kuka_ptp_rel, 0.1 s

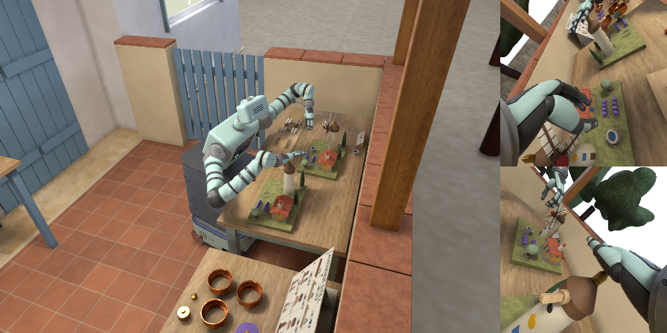R joints 82 72 -20 115 118 -67 18, 566 -110 181, 22 42 -88, 41 78 47, 25, tips 47 87 62, 23 120 81, 4 129 85. L joints 119 103 -55 122 145 -89 36, 473 228 202, 0 0 -100, -70 71 0, 23, tips 13 -21 104, 20 -57 106, 5 -57 105. Torso joints 50. Base. Camera 1211 -1339 1231, -47 64 -60, 82 57 -4

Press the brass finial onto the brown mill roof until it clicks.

R: PTP_REL {A1 -0.27, A2 -0.08, A3 -0.03, A4 0.14, A5 -0.28, A6 0.20, A7 -0.08}
R: GRIP(25.3)
L: GRIP(23.8)
